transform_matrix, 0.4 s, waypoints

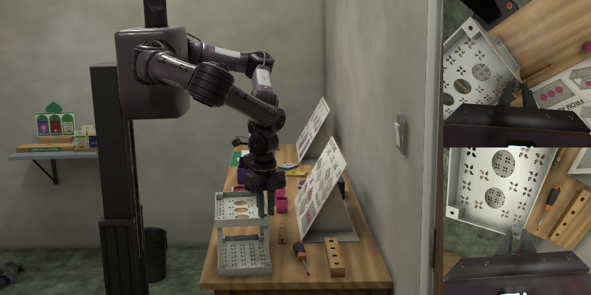R 379 -225 192, 0 1 -100, 87 50 0, 21. L 358 11 192, 0 0 -100, 58 81 0, 21. Base. Camera 419 -1874 787, -9 97 -23, 100 8 -5
right matrix: -0.495 0.869 0.000 0.379 0.869 0.495 0.006 -0.225 0.005 0.003 -1.000 0.192; gripper: 0.021
left matrix: -0.814 0.580 0.001 0.358 0.580 0.814 0.002 0.011 0.000 0.002 -1.000 0.192; gripper: 0.021
base: 0.000 0.000 0.000

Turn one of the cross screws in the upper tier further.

right matrix: -0.701 0.713 -0.003 0.378 0.713 0.701 -0.002 -0.225 0.000 -0.004 -1.000 0.194; gripper: 0.000
left matrix: -0.936 0.353 0.001 0.358 0.353 0.936 -0.008 0.010 -0.004 -0.007 -1.000 0.193; gripper: 0.000
base: 0.000 0.001 0.000
